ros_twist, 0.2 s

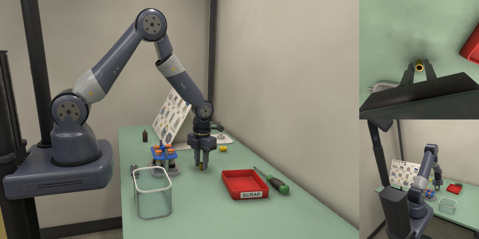R 507 4 843, 0 0 -100, 50 -86 0, 28. Base. Camera 212 -859 1276, 23 94 -27, 97 -23 0

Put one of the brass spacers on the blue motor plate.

twist: {linear: {x: 0.000, y: 0.000, z: 0.000}, angular: {x: 0.00, y: 0.00, z: 0.00}}
gripper: {position: 0.000}
cmd_vel: {linear: {x: 0.000, y: 0.000}, angular: {z: 0.00}}
